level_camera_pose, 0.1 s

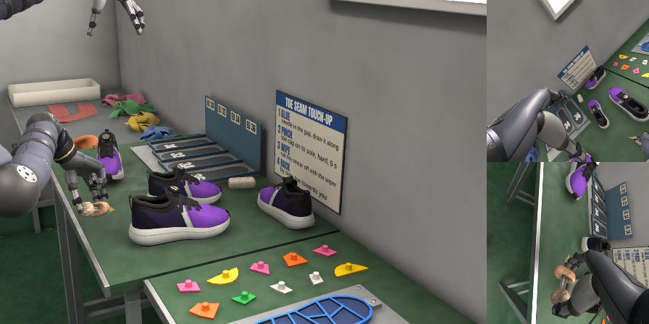R -368 559 1236, 32 90 -31, 29 22 93, 74, tips 15 -1 124, 24 88 125, 6 89 126, -10 41 61, -22 40 55. L -315 165 1402, 0 100 0, -97 0 -25, 96, tips 15 12 123, 21 -106 124, 4 -106 125, -13 -107 122, -28 -104 102. Base. Camera 1504, 0 34 94, 100 0 0
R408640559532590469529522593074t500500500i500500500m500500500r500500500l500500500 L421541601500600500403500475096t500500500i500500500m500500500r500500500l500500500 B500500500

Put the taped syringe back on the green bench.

R404642569525595481545506589060t501505501i499498500m500498500r500500499 L421541600
